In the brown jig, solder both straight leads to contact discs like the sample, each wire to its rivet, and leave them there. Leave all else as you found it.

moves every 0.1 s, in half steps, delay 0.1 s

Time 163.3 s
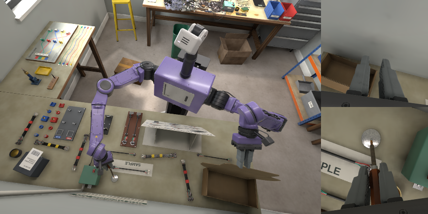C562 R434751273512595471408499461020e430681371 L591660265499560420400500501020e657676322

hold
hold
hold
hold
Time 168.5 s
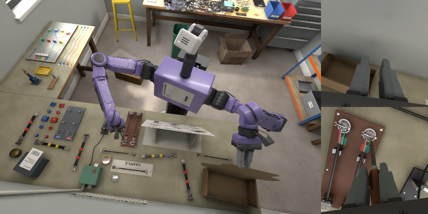C562 R445744328502600495408500461020e418669408 L591660264499560420400500501020e657676322

hold
hold
hold
R500490500
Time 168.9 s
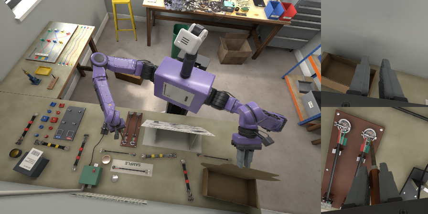C562 R445744328502600495408500461020e418669408 L591660264499560420400500501020e657676322

R499478499
R486460488
R473448473497500500500
R450442451496500498500
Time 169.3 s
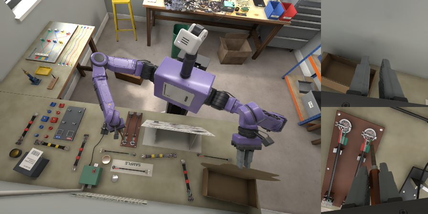C562 R444741327502600495408500461020e418667408 L591660264499560420400500501020e657676322

R432444429493500498500
R415446410492500497500
R408450403492500497500
R410454408489504497500
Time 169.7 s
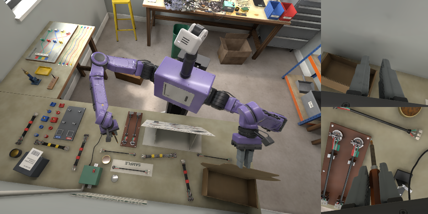C562 R434733317504600492408500461020e420665402 L591660265499560420400500501020e657676322

R415462426487512495500
R428470454485522495500
R439478480483532496500
R447486505480540496500
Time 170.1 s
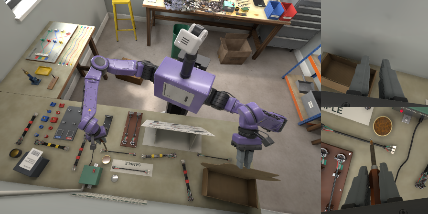C562 R422727306506599486406501466020e421665398 L591660264499560420400500501020e657676322

R454492521480544496500
R458494528480548496500
R460496531482548498500
R463500537477544499500
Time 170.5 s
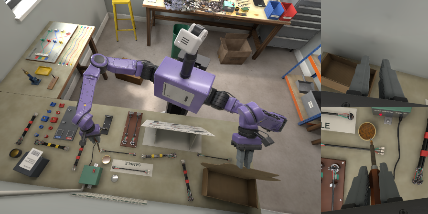C562 R415726308503597475401500488020e418668407 L590660264499560420400500501020e657676322

R468506545474538502500
R478518559467530503500
R490530572462520503500
R501540584456510502500
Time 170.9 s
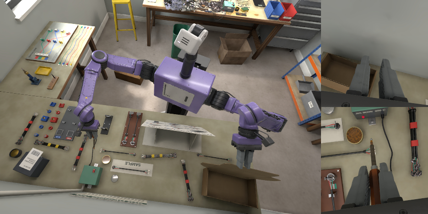C562 R410727315496592462400499508020e416676423 L591660264499561420400500501020e657676322

R507546591452504504500
R513548594449500503500
R514550595447500505500e591660664
R516550594447500505500
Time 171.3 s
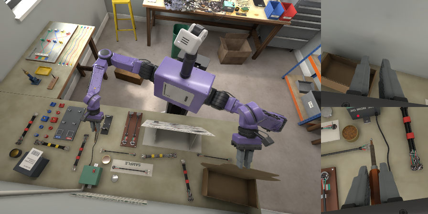C562 R410734328493580440401500511020e422698448 L590660264499561420400500501020e657676322

R513552591450500505500
R509556578459502505500
R507562561466502504500
R504568540476502503500
